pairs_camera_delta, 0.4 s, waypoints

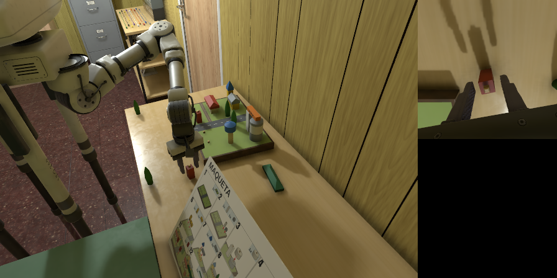R -67 95 909, 8 78 62, -87 35 -33, 42. Base. Camera 686, -8 -78 -62

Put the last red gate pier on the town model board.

position x=+2 y=+15 z=+12 rotation rx=+0.1 ry=+0.0 rz=+0.2 grip=-40 | base forward=+0 left=+0 turn_left=+0.0
